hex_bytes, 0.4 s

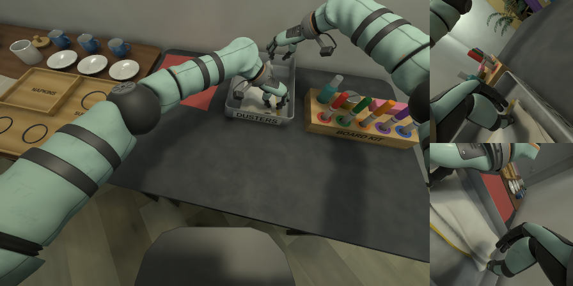R 213 375 533, 8 95 31, -97 0 23, 26, tips 13 20 105, 18 58 105, 4 58 105. L 190 437 375, 19 98 8, -96 17 22, 15, tips 13 -25 105, 18 -53 105, 4 -53 105. Base. Head 0 49. Camera 467, 0 88 48, 100 0 0

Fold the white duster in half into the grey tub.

800800800800800800AE88008008008008008008008008007EC84D7BA76281C80F7647FF8A28007FE75880580075E800800800800800800
